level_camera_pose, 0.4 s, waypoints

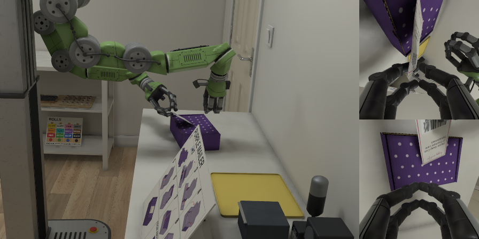R 151 535 1586, -7 94 33, -20 -34 92, 0, tips 19 -6 145, 18 5 146, -18 5 146, -18 -5 146. L -3 541 1597, 63 35 -69, 62 -77 18, 8, tips 18 5 147, 18 -18 146, -18 -8 147, -18 7 147. Base. Camera 689, 2 34 94, 100 -5 0
R538634647493594533480466592000t500500500i500500500m500500500r500500500 L499635649563535431562423518008t500500500i500500500m500500500r500500500 B500500500

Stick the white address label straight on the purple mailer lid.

Rt500499499i500498499m500497498r500502498 L505632651565526428546412510000t500471480i500542473m500541469r500459467
